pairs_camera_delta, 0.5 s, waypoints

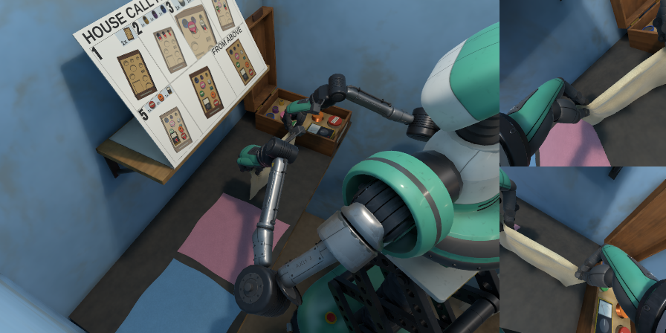R 145 -116 1112, -5 73 68, -84 -40 37, 0, tips 12 47 124, 22 45 124, 6 59 125, -10 43 56, -22 41 51. L 18 11 1026, 4 59 81, 74 53 -41, 0, tips 14 -39 125, 26 -49 125, 7 -52 126, -10 -43 56, -22 -42 51. Base. Camera 912, -3 -65 -76

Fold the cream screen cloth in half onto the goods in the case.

R: position x=+13 y=+18 z=-23 rotation rx=-0.6 ry=+3.7 rz=+4.4 grip=+1 thumb thumb_x=+6 thumb_y=+28 thumb_z=-14 index index_x=-3 index_y=-12 index_z=-6 middle middle_x=+0 middle_y=-16 middle_z=-7 ring ring_x=+0 ring_y=+0 ring_z=+0 little little_x=+1 little_y=-1 little_z=+1 | L: position x=-24 y=-11 z=+3 rotation rx=+0.1 ry=+5.1 rz=+11.9 thumb thumb_x=+4 thumb_y=-33 thumb_z=-15 index index_x=-7 index_y=+14 index_z=-6 middle middle_x=-2 middle_y=+14 middle_z=-8 ring ring_x=+0 ring_y=+0 ring_z=+0 little little_x=+1 little_y=+1 little_z=+1 | base forward=+0 left=+0 turn_left=+0.0
